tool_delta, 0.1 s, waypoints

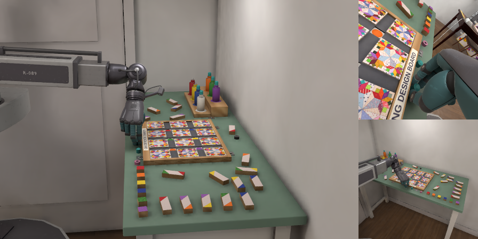R -139 541 1301, 0 100 0, -7 0 -100, 9, tips 15 36 121, 23 59 122, 6 61 122, -8 30 72, -17 31 64. Base. Camera 557, 0 34 94, 100 0 0

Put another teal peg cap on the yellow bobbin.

R511471461500500499491t501504499i500498499m500499500r500500496l501500499 B500500500
